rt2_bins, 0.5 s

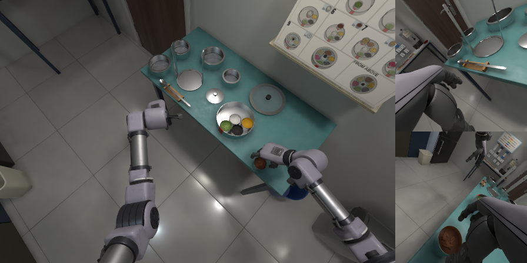R 314 -331 866, 0 0 -100, 76 65 0, 47, tips 15 4 124, 24 88 126, 5 44 74, -11 40 66, -27 38 59. L 622 36 892, 0 1 -100, -100 -1 0, 96, tips 15 12 123, 26 -105 124, 5 -106 125, -16 -106 122, -40 -102 103. Base. Camera 214 -14 1674, 35 -9 -93, -26 -97 0

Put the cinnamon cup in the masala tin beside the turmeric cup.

0 127 127 114 128 128 128 136 128 131 128 128 125 128 128 128 128 128 128 128 128 128 128 128 128 128 128 128 128 0 128 128 128 128 128 128 128 128 128 128 128 128 128 128 128 128 128 128
